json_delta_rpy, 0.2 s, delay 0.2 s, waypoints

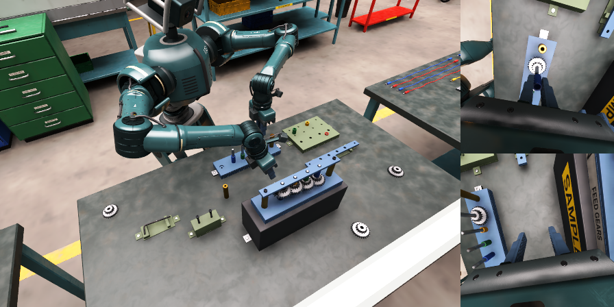R 502 -152 117, 17 29 -94, 87 -50 0, 46. L 398 0 134, 0 2 -100, 85 -52 -1, 15. Base. Camera 722 -667 779, -41 56 -72, 84 54 -6

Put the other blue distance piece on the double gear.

{"right": {"rotation": {"roll": 0.0, "pitch": 0.0, "yaw": -0.2}}, "left": {"position": {"x": -0.6, "y": 1.1, "z": -9.1}, "rotation": {"roll": -0.1, "pitch": 0.0, "yaw": -0.5}, "grip": 0.00}, "base": {"forward": 0.4, "left": -0.5, "turn_left": 0.0}}
